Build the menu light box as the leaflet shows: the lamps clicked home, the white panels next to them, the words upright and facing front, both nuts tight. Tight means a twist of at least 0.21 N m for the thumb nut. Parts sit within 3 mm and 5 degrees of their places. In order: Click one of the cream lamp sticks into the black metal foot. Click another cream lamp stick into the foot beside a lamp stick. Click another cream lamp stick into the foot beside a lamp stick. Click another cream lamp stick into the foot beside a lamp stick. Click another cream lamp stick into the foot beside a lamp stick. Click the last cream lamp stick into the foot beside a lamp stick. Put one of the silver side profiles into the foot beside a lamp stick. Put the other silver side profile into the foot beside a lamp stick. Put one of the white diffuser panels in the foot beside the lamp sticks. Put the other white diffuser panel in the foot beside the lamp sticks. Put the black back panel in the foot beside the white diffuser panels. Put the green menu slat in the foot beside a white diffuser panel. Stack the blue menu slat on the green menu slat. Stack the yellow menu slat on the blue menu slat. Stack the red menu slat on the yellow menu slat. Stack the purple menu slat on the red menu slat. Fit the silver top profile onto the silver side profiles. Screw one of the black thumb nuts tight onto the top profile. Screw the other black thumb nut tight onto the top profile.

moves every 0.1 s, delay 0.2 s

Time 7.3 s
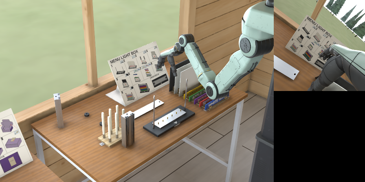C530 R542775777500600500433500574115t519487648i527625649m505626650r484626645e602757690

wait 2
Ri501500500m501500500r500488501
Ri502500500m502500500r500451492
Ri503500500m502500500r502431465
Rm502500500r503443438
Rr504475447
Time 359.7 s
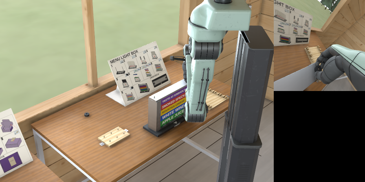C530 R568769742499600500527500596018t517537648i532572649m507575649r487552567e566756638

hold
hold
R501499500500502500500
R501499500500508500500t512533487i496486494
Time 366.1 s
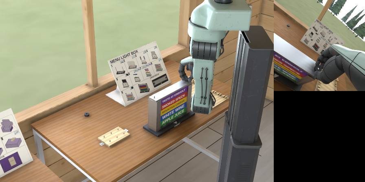C530 R569769742500600500432500573018t520538648i531576649m507574649r487548575e576752649

Rr500501497
Rr500501497
hold
R499499500500501500500r500501497
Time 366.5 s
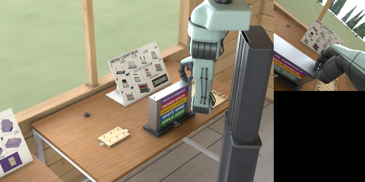C530 R569769742500600500432500573018t520538648i531576649m508574649r487549571e576752649

R499499500500507500500
R499500500500513500500
R499499500500516500500t504532487r500502499
R499499500500518500500
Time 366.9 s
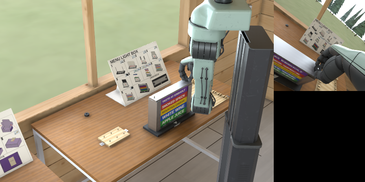C530 R569769742500600500437500578018t519538648i531575649m508574649r487550568e575753647

R500500501500518500500
R500500501500517500500t510532487
R500499501500517499500
R501499501500518499500
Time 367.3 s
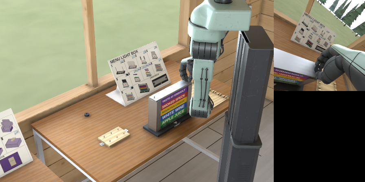C530 R568769741499600500459500591018t513538648i532574649m508575649r487552567e572755642

R501499501501518500500t515532488m499483493
R500499500500518500500
R500499500500518499500t517532487m498483492
R499500500500517499500
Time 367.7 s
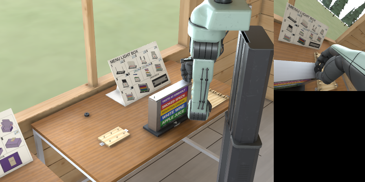C530 R569769742499600500487500599017t512538647i532573649m509575650r487552567e570756639

R498499500500511500500t518532487m499486493
R498499500t519532487i496485494m500489495
hold
R497499500t521532487i496484494
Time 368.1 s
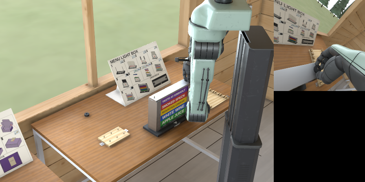C530 R569769742499600500503500600015t511539647i532574649m508571648r487552567e568756638

Rt515524492i497488496m499491496
R497498500t506508498i499496499m500497499
Rt500499500i500501500m501500500
Rm501500500
Rt501500500i500501500m500500499
Rt502500500i500501500m500501500
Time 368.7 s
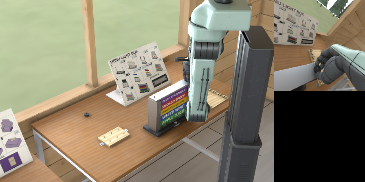C530 R569769742499600500503500600018t510537647i533575649m508573649r487552567e568756638

R498498499t502498500i500503500m500503500
Rt505493500i499508500m500508500r500498503
Rt508488501i499510500m500513500r500497507
R499499500t508487501i499511500m500515500r500497508
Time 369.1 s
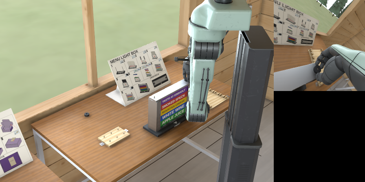C530 R568769742499600500504500600030t513532647i532582649m508579649r487551569e568756638

R500497500t504492501m500509501r500499507
R501492500t501498501i499502501m500503501r500500505
R500487500m500499501r500500503
R495486500500498500500
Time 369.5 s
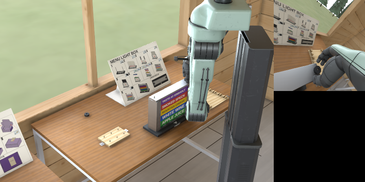C530 R568766742499600500503500600049t519522649i531590650m508591650r487549578e568756639

R488487501500496500500r500500501
R475490502500493500500
R463494503499491500500
R454500503499490500500t501500500
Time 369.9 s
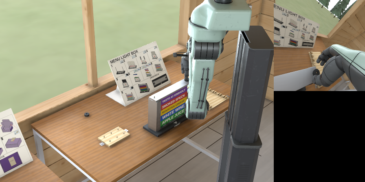C530 R563761742499600501497499600048t519523649i531589650m508590650r487549579e567755642

R450505502500489500500
R449510500500489500500
R450513499500490500500
R452515499500490501500
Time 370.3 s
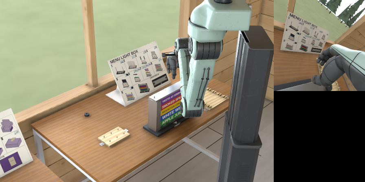C530 R541763743500600499481501598048t520523649i531589650m508590650r487549579e562754644

R453517498501490501500
R453520497501491501500
R453522496500491501500
R454523496500490501500
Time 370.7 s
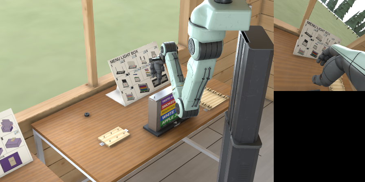C530 R520771742501600500467501594048t520523649i531589650m508590650r487549580e556754643

R455524496501491501500
R456526495501492501500
R457526494500491501500
R457526494500491501500
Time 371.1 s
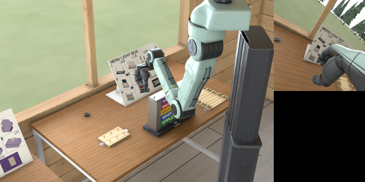C530 R500781740501600500454501589048t520523649i531589650m508590650r487549580e551754643

R456526495501492501500
R456527495501493501500
R457527495500493501500
R457526495501493501500
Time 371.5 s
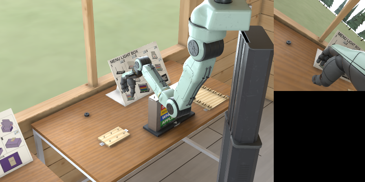C530 R480793738501600499443501582048t520523649i531589650m508590650r487549580e545752644

R457525495501493501500
R459522496501494501500
R462519497500495501500
R471515498500496501500
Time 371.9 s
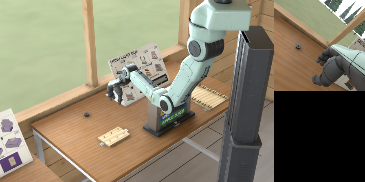C530 R461804735501600500435501576048t520523649i531589650m508590650r487549580e537748648

R481510499
R492505499501499502500
R499501500
hold
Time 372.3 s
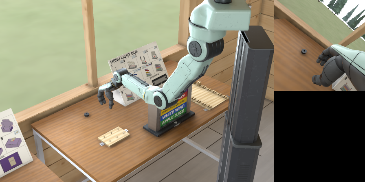C530 R452809734500600500432501573048t520523649i531589650m508590650r487549580e532745651

R500499500500500500500
R500500500
B501500500
B508500501
